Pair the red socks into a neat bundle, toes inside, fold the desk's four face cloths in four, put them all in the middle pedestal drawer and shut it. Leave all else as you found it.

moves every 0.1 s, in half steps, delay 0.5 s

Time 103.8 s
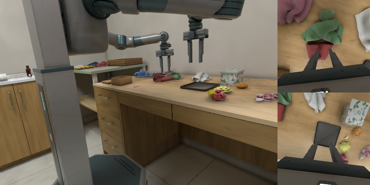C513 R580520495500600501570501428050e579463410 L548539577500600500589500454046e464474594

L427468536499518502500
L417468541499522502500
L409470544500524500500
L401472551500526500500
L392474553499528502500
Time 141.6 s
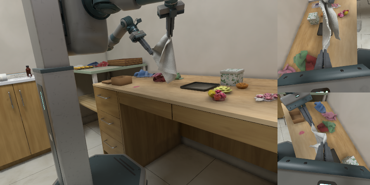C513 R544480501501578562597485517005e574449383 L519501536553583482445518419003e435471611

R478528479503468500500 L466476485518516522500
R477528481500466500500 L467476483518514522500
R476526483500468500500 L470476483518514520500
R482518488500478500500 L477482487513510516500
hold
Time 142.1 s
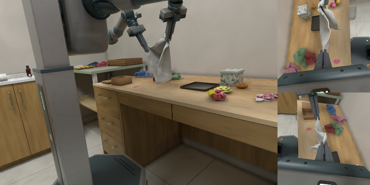C513 R540486497487578561591485539005e570452374 L512496533539592489434519428003e446459609

hold
hold
hold
hold
L497498500
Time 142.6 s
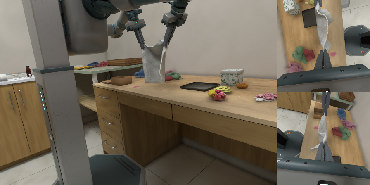C513 R537492493474577558581484557005e569454372 L507492530524597497425517437003e456450605

hold
R496500502 L496498502
hold
hold
hold
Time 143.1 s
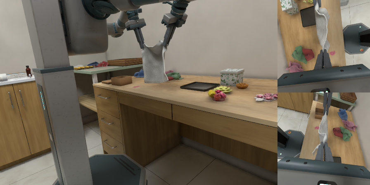C513 R536492493474577558580485557005e569454372 L507492530524597498424517437003e456449605

hold
hold
hold
hold
hold
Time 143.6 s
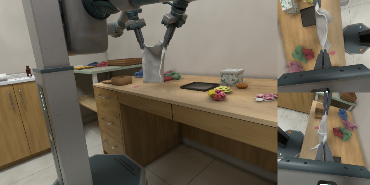C513 R536492493474577558581485557005e569454372 L506492530524597498424517437003e456450605

hold
hold
hold
hold
hold
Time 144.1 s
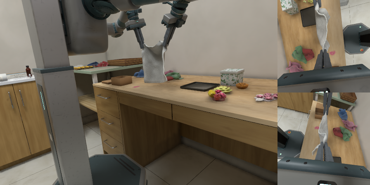C513 R536492493474577558581485557005e569454372 L506492530524597498424517437003e456450605

hold
hold
hold
hold
hold
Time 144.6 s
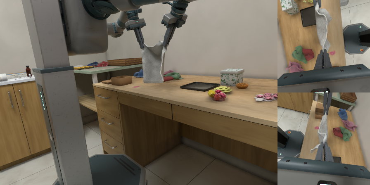C513 R536492493474577558581485557005e569454372 L506492530524597498424517437003e456450605

hold
hold
hold
hold
hold
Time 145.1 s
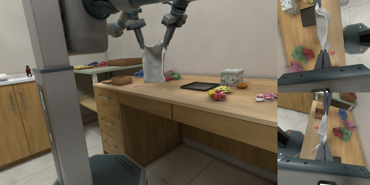C513 R536492493474577558581485557005e569454372 L506492530524597498424517437003e456450605

hold
hold
hold
hold
hold
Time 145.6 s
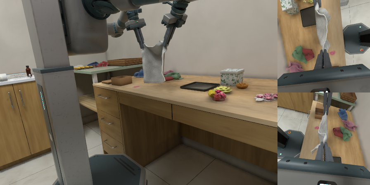C513 R536492493474577558581485557005e569454372 L506492530524597498424517437003e456450605

hold
hold
hold
hold
hold
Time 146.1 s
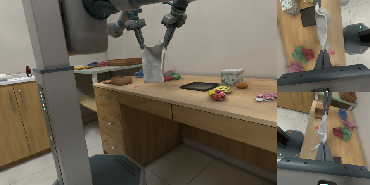C513 R536492493474577558581485557005e569454372 L506492530524597498424517437003e456450605

hold
hold
R497502500495498496500 L492502509
R497508500492498494500 L489506517498500499500
R499514502488498493500e516496531 L485510524497500500500
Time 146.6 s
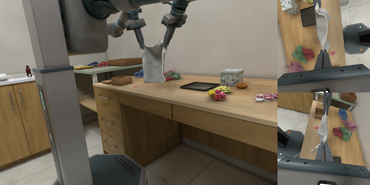C513 R536492493474577558581485557005e569454372 L506492530524597498424517437003e456450605

R500518503488500493500 L488512524
R502520504489498494500 L492516522497502503500
R503524503490498497500 L500518518497502503500
R508526506492498501500 L508522519496502505500
R514530514493498502500 L516526521496500505500
R525534523493498505500 L525532526495500506500
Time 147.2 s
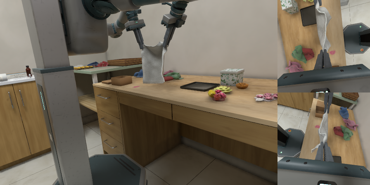C513 R536494493476581554580485559005e571454376 L505493533524597497424516437003e451451607

R534536531495498506500 L534538531494500508500
R540538536494498508500 L539540535494502508500
R542540537494498508500 L540544536494502508500
R542542537494496508500 L542542537494500508500
R542544537494496508500 L542544537492500506500
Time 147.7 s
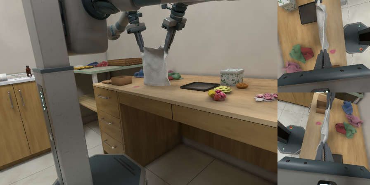C513 R538500495475584548579488560005e573456381 L507498537521598494423512437003e448456609

R542544537494496508500 L544544538492500506500
R545544537492498506500 L544546538494502508500
R544544538492498506500 L544546538494502508500
R542544537492498506500 L543544536494502508500
R540542536494498508500e508516556 L540540536494500508500
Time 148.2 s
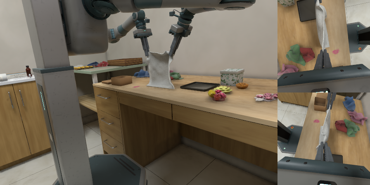C513 R548509502469584544578496563005e575461389 L516507544514598489423504437003e447462608

R540538533495498506500 L537538533495500506500
R537536530496498505500 L536536532495500506500
R534534531496498505500 L534536531496500505500
R534536531495498503500 L534534531496500505500
R534534531493498505500 L534534531496500505500
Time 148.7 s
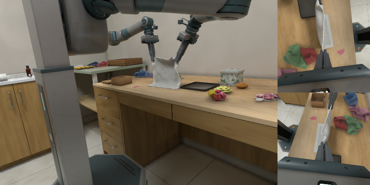C513 R557518510463585539577504564005e577467400 L526517552507598484422496438003e449467606

R536534532493498505500 L536534532493500505500
R537534530495498506500 L536536532493500505500
R536536532496498505500 L536536532495500506500
R534534531496498505500 L536532529496502505500e537502474
R523524522 L525522520
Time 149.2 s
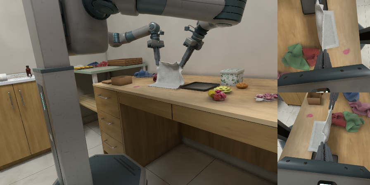C513 R566527517459584535575510565005e578470410 L534525559503598480422490438003e454470603

hold
L502502504500500500500
hold
R498496499
R500498500499500502500
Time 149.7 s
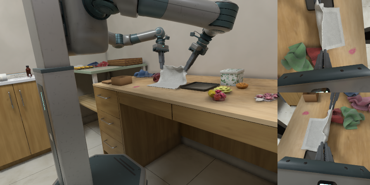C513 R574534523454583531573515566005e577473422 L542533565498597476422483439003e460471598

hold
hold
hold
hold
hold
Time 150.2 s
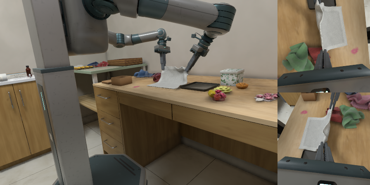C513 R575535524454583531573515566005e577474423 L543534566498597476422483439003e460471598

hold
R492498494502502491500 L485496490507498495500
R487498487504502483500 L475494480513496490500
R482500480506504477500 L464492471517496486500
R479500478508502475500 L461492468518496484500
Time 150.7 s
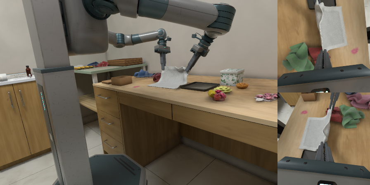C513 R575535524454583531573516566005e577474423 L543534566498597476422483439003e460471598

R481504476512502476500 L461496468518496484500
R481504476513502477500 L464498468518496481500
R476506475516500477500 L464500468518496481500
R473506473518498478500e492498437 L463502467519496480500
R470508470519498477500 L460508467521498478500
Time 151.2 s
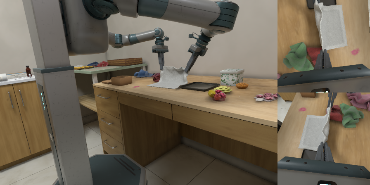C513 R573536522464587534576506565005e577473416 L539533562505599485423494437003e455472601

R470510467521498478500 L460514467521498478500
R469510469522496477500 L461516468519498477500
R469514469522496477500 L463518470519498477500
R469516472522498477500 L464522468520498475500
R469520472522498477500 L464526468522498477500
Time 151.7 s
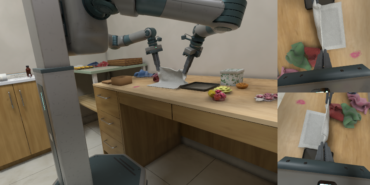C513 R568537516479587544575486564005e576472402 L531534556520598499425514435003e448474605

R472524474523498475500 L466528469523498475500
R473526473523498475500 L469532472522500477500
R473526476522498477500 L470532473522500477500e497544482
R477526478519498480500 L472532477518500478500
R478522482517498483500 L474528478517498480500
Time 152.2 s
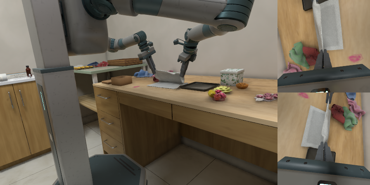C513 R562541510493582557570463562005e571475387 L523538549536592514431536438003e444481604

R481520485514500483500 L477526481514498483500
R483516486513500485500 L480524483514500486500
R485516487511500486500 L481522485513500487500
R486514489512500489500 L483522486510500490500
R488512490510500490500 L486520489508500491500
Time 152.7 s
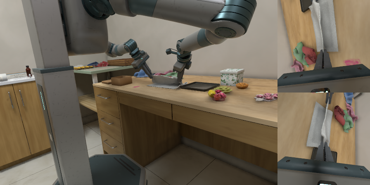C513 R557547505505573568561444556005e565480376 L518545544550582527439556444003e443490600

L489514494505500494500
L494506498
R497498500
hold
hold
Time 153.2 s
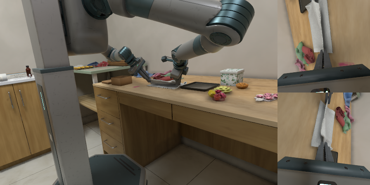C513 R554550502511566574556434551005e559485371 L514550540557575533444565449003e443498596

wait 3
R500496503498500499510 L500496503500500500510
R503496505498500499521 L503494505500500500523
R503492505 L503492505
R502490501 L502490504
R499484494 L494484498
R497478485 L487476494
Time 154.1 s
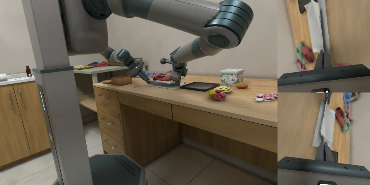C513 R554551502512565575555433550005e559486370 L514551540558574534445567450003e443499595

R493470474 L477468487
R492464465 L473462483
R492464465 L473460483
R494466472 L476462488
R496470483 L483466496e512488502
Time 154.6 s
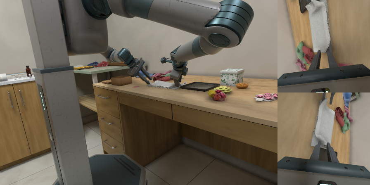C513 R555549502512566574555433550026e559484370 L514549541558574534445567450026e443498596

R495474493502500501503 L487472503500498500503e509484505
R497478497499502502500 L491474505
R497480500499504502500 L492476506497498500500
R497480500497504503500 L491476508497498500500
R496478502497506503500 L490476510497496500500
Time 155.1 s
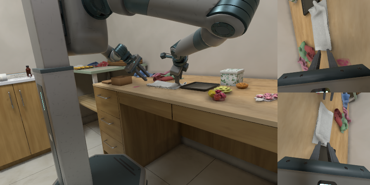C513 R554543496512566574555433550026e558478364 L509542537558574534445567450026e445497595

R497478500496508505500 L490476510496496502500
R497480500496508505504 L491476511496494502504
R497482500496510507500 L490478512495494503500
R497480500496512507503 L489478514495494503500
R497482500494512508500 L487478515492492504500
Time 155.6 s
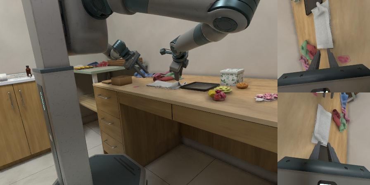C513 R554538495512566574557434550029e559476364 L508537539557574534445566448029e445494597

R497482500492514509500 L487478515492492504500
R496482502492516509500 L488480518492490504500e491476521
R496482502493516512503 L489480520492490504503e495468519
R497482500493518512500 L489480520491490505500e494460523
R497484500491518514500 L488480521489490507500e490458525
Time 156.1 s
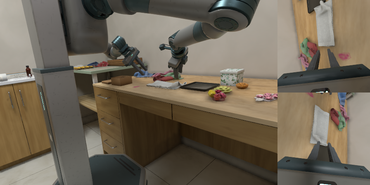C513 R554535495515569571563439547034e560475365 L506532541555577533446563444033e444492599

R496484502490520512500 L487482523488488505500e486456527
R496484502490522512500 L485482524488488505503e483456527
R495486503489522514500 L484482526488486505500e479456529
R496486502489524514504 L483482524488486505500e476456529
R496486502489524517500 L483482527485486506500e468458526
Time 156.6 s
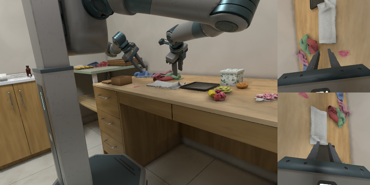C513 R554531495516574565573447542037e562476369 L504528545550581532448557436036e443486603

R496486502489526517500 L483484527485486506500e464460528
R496488502488526518500 L483484530484484507500e463462526
R496488505488528518500 L485486531484484507504
R495490503486528520500 L486486533484484507500
R495490503485530519504 L486488533484484507503
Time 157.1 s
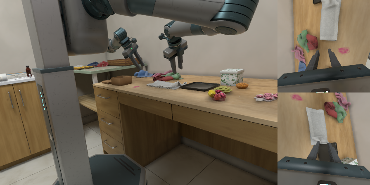C513 R553528496518580556584458533041e566478377 L501525550543585529453549427039e438477608

R495490503483530520500e520498558 L484488536482482509500
R495490503485532521500e517498555 L484490536482482509500
R495492503485534521500e515496554 L484490539481480508500
R495492503484534523500 L485492540480480509503
R495494503484534523500 L487492541480480509500
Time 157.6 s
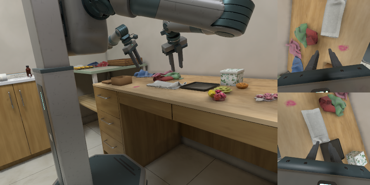C513 R553526496517587546594472518041e570479387 L498522557536591523459537417044e430470613

R495494503484536523503 L486494543480480509500
R493498505483536524500 L487494544480480509500
R493496505484536523500 L486496543481480510500
R495496503489526517500 L490498531486486507500
hold
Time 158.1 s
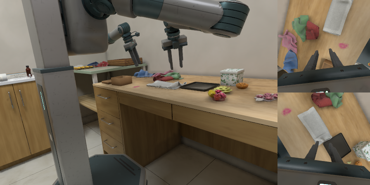C513 R552525497511594532599489497045e573479398 L496520565527595514470523407047e420467617

R498498499497504503500 L497498503
L498496499500498500500
hold
hold
hold
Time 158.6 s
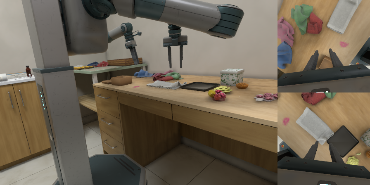C513 R551524498502598520596503474048e574479406 L493520573519598504481508402047e412465618

hold
R497500500500516503500
R496500502501532506500
R496500505499542507500
R496500505499546507500
R496502505499546507500
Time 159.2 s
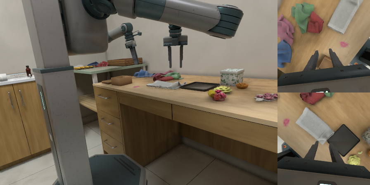C513 R551525498502598519596504473048e574479407 L493519573519598504482508402047e412465618

R495504503499544507497
R496504505499542507497
R497504503499542507500
R497506503501540506500
R495506503501540506500
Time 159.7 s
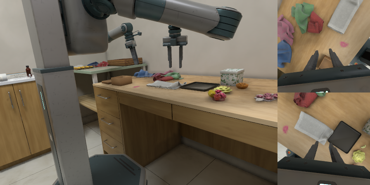C513 R551525499502598518587507451048e574481409 L493519573519598504482508402047e412465618

R495508503501538506500
R495508503501538506500
R497510503501536506500
R497510503501534506500
R496510502501532506500
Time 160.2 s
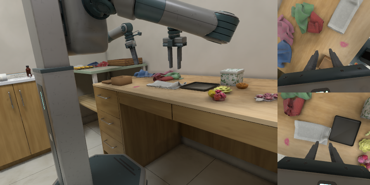C513 R551526500503598517567511427045e573484411 L493519573519598504482508402047e412465618

R496512502501532506500
R496512502501530506500
R497514503501530506500
R499514502501528506500
R499514502499526504497
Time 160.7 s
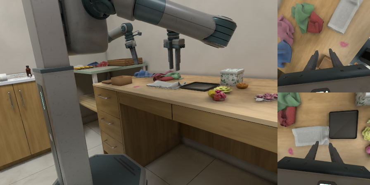C513 R550528501503599517545514412045e572487412 L493519573519598504482508402047e412465618

R497514500499524504500
R496514502500524503500
R497516500500522503500
R497516500500522503500
R497516500500520503500
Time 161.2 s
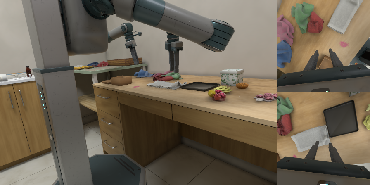C513 R550532501502599516524515404045e570491413 L493519573519598504482508402047e412465618

R499516502500518503500
R499518502500516503500
R499518502500514503500
R497520500500514503500
R497518500500512503497
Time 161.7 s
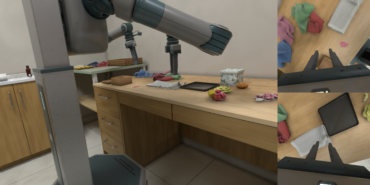C513 R549535502502599516507515401042e569494413 L493519573519598504482508402047e412465618

R497520500502512501500
R497520500502510501500
R498520499
R498520499500506500500e498504499
R498520499
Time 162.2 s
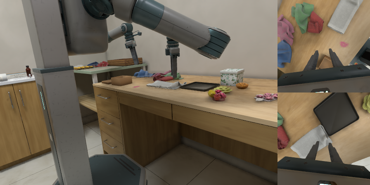C513 R549539502502599515495515401041e567497413 L493519573519598504482508402047e412465618

R498520499
R498522499
R498524499
R498528499
R500532500500500500500
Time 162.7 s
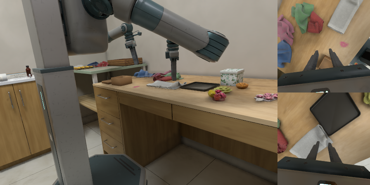C513 R549544502502599516489516402039e566499412 L493519573519598504482508402047e412465619

R500534500
R498534499
R498524499
R498512499
hold
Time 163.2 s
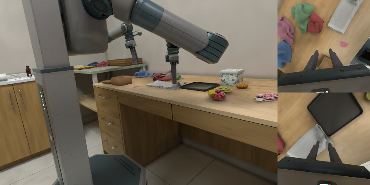C513 R549549502502599515488516402039e564501411 L493519573519598504482508402047e412465619

hold
hold
hold
hold
R500498497
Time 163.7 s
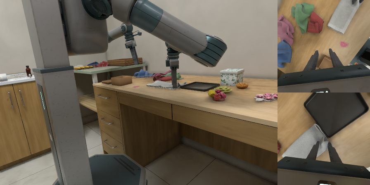C513 R549555503502599515488515402039e563503410 L493519573519598504482508402047e412465619

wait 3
R500500503500500500494
R501500506
R499500507
R499498507500500500494
hold
R500498503500500500494
hold
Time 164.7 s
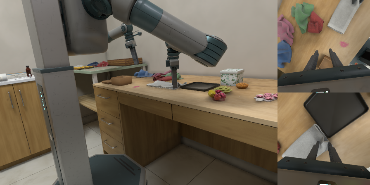C513 R549555503502599515488515402033e563503410 L493519573519598504482508402047e412465619

R500498500500500500494
hold
R499498502500500500495
hold
R498498499500500500496
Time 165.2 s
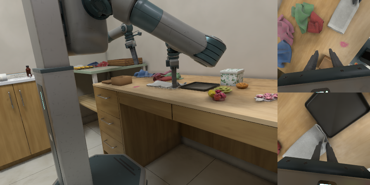C513 R549555504502599515488515402021e563503412 L493519573519598504482508402047e412465619

hold
hold
hold
R498500499500500500497
hold
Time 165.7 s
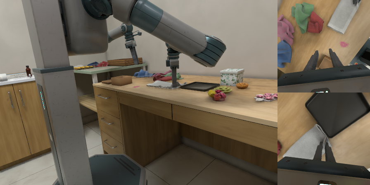C513 R549555504502599515488515402010e563503412 L493519573519598504482508402047e412465619

R498500499500500500497
hold
R498498499
hold
hold
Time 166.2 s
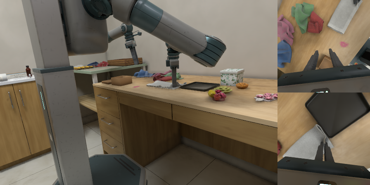C513 R549555504502599515488515402006e563503412 L493519573519598504482508402047e412465619

R500486503492500501504
R501474506480500502500
R498468509472500503500e522468580
R496470507469500503500e527452587
R499476504466500503500e530442587
R500482503465500505500e525442586
R500488500463500504500e520444586
R499490502463500504500e514446587
